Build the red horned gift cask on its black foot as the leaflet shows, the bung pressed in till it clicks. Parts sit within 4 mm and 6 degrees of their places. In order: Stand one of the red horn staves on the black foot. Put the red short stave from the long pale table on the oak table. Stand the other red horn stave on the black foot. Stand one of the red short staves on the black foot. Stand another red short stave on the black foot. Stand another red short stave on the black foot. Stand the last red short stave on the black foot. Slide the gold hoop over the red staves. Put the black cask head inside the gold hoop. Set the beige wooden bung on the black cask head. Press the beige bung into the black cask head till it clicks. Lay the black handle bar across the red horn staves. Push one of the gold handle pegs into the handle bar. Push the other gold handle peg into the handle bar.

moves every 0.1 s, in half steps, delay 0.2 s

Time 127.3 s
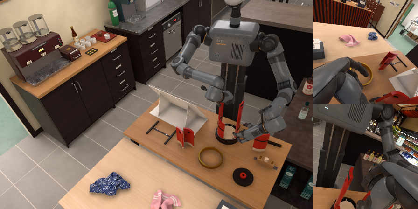C543 R568748510500597522587489547032t517522623i526571625m506571625r487540566e508712563 L587780480469559574576468557039t517494624i527413625m506464600r484412621e668753534

R500488500
hold
hold
B500500504
R500500500 B500500515
B500500532
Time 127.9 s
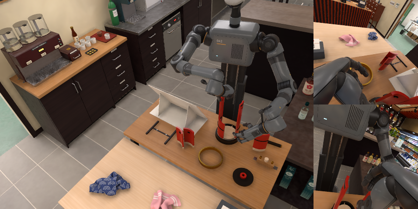C543 R568739510500597523587488547032t517522623i526571625m506571625r487540566e508709562 L587780480469559574576468557039t517494624i527413625m506464600r484412621e668753534

L506500500 B500500548
R508500500 B500500559
L508500500 B500500566
R504500501 B500500569
B500500567
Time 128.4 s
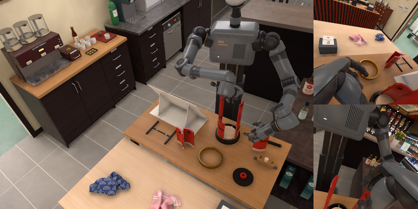C543 R582740507498597523580488558032t517522623i526571625m506571625r487540566e516709550 L606780479460560570568468566039t517494624i527413625m506464600r484412621e679753543

B500500561
B500500551
B500500538
B500500523
R496500499 L496498499
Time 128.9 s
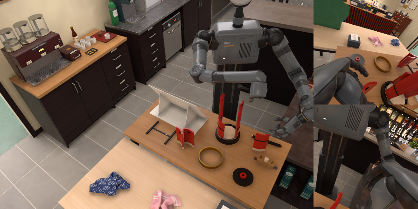C543 R610740505492597522564488576032t517522623i526571625m506571625r487540566e535709531 L640780483444559558550468581039t517494624i527413625m506464600r484412621e695753563

L493498498
R494500500
hold
hold
hold
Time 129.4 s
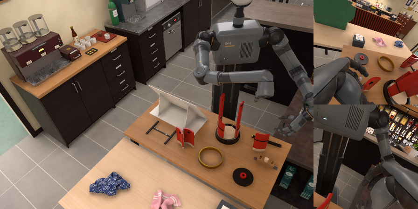C543 R614740505491597521561488579032t517522623i526571625m506571625r487540566e539709528 L645780485442559556547468583039t517494624i527413625m506464600r484412621e697753567

hold
hold
L498500501
hold
R500498500 L500498500
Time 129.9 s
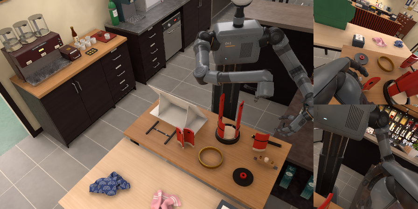C543 R614740505491597521561488578032t517522623i526571625m506571625r487540566e539709528 L645780485442559556547468583039t517494624i527413625m506464600r484412621e697753566

R500486500e500486500 L500486500e500486500
R501470502e500470500 L500470500e500470500
R501458502e500460500 L501456502e500460500
R499452503e500456500 L501452502e502458499
R498452501e500456500 L498454501e502458499
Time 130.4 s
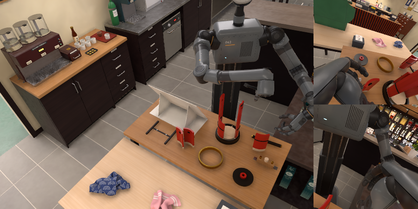C543 R614736505491597521561488579032t517522623i526571625m506571625r487540566e539706528 L645777484442559556547468583039t517494624i527413625m506464600r484412621e697749566

R500464500e500462500 L498464501e498462501
R502482499e501474502 L500480500e498472501
R500496500
hold
hold
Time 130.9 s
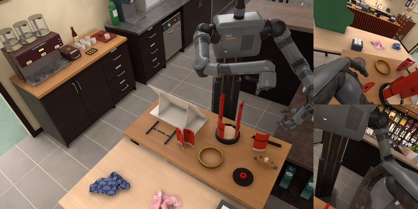C543 R614726505491597521561488579032t517522623i526571625m506571625r487540566e539695528 L645766485442560556547469583039t517494624i527413625m506464600r484412621e697739566

hold
R500496500499502503500t500499500i500501500m500501500
R498482494497508516500t500495500i500505500m500506500
R498468486494516529500m500505500e512450492
R495470483492522534500e513436489
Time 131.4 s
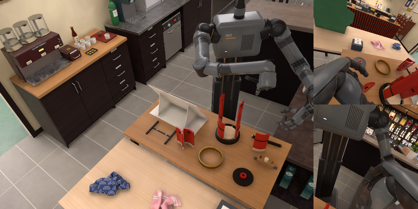C543 R614726505491597521561489578032t517522623i526571625m506571625r487540566e539695528 L645766485442559556547468583039t517494624i527413625m506464600r484412621e697739566

R490480480489526539500m500501500e511444495
R483492478488530542500
R476504476486532542500
R468518477483534541500
R466530477483536539500
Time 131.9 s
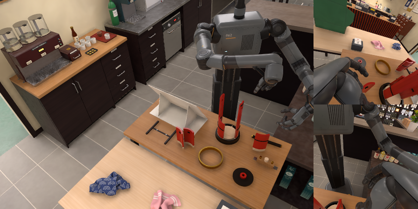C543 R611720500463591519576518562042t517518623i526576625m506576625r487540566e542682526 L645766485442559556547468583039t517494624i527413625m506464600r484412621e697739566

R461540477481536540500
R459544475480538538500
R457550478480538536500
R454554479479538534500
R452556480479540532500e485502500
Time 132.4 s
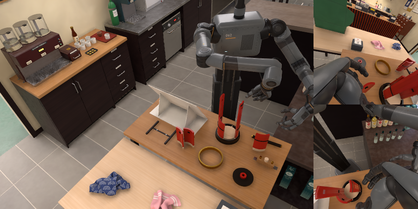C543 R600728493438575524578556528042t517518623i526576625m506576625r487540566e541679526 L645766485442559556547468583039t517494624i527413625m506464600r484412621e697739566

R450558480479540532500e487502500
R450556482477540532500
R448556483476540531500
R447554483475540529500
R447554485475542529500
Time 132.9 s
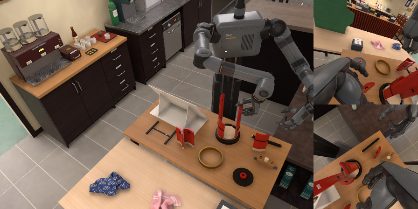C543 R586743488428559537558580486042t517518623i526576625m506576625r487540566e538681527 L645766485442559556547468583039t517494624i527413625m506464600r484412621e697739566

R448550487475542529500
R446546488475540527500
R445544490473540527500
R446542494473542527500e490508503
R446538496473540527500e492508502
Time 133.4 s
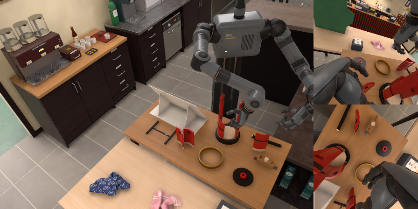C543 R571757484432550554522584450042t517518623i526576625m506576625r487540566e535685527 L645766485442559556547468583039t517494624i527413625m506464600r484412621e697739566

R445534498472540530500e494508502
R444534501472538530500e494512502
R442532503472538530500
R442530508470536530500 L500500500
R440530510468534531500
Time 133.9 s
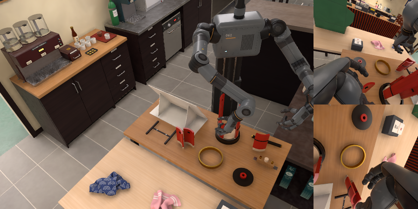C543 R556768483442548566476568430042t517518623i526576625m506576625r487540566e533688528 L645766485442559556547468583039t517494624i527413625m506464600r484412621e697739566

R440532515468534531500
R438534517466532532500
R440538521468526531500
R441538525469522529500
R445540526470518526500e488520508
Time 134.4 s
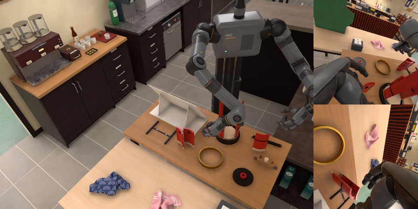C543 R540777487451553569437532430042t517518623i526576625m506576625r487540566e529694530 L645766485442559556547468583039t517494624i527413625m506464600r484412621e697739566

R451538524474514523500
R471522515483508514500
hold
hold
hold
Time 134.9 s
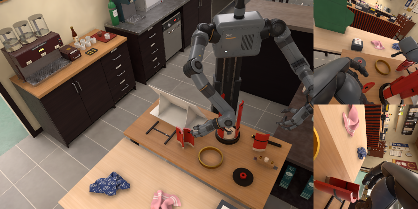C543 R526787492450559563422500437042t517518623i526576625m506576625r487540566e526699532 L645766485442559556547468583039t517494624i527413625m506464600r484412621e697739566

hold
R486530515
R472558530500498500500
R470556532
R475542527
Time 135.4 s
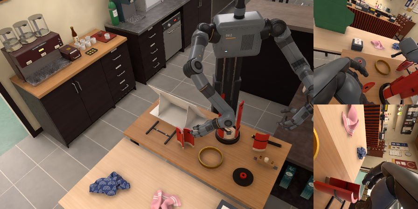C543 R526789493449559563422500437042t517518623i526576625m506576625r487540566e525700533 L645766485442559556547468583039t517494624i527413625m506464600r484412621e697739566

R482530522
R487522519
R493512511
hold
hold
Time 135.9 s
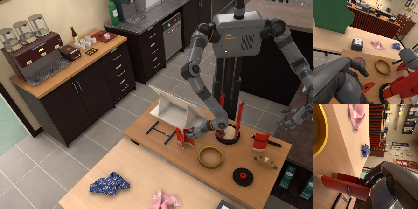C543 R520800500449559563423500437042t517518623i526576625m506576625r487540566e522706536 L645766485442559556547468583039t517494624i527413625m506464600r484412621e697739566

Rt500503500i500497500m500497500
Rt500505500i500495500m500495500
Rt500505500m500495500
Rt500504500i500495500m500495500
Rt500504500i500495500m500495500
Ri500495500m500495500
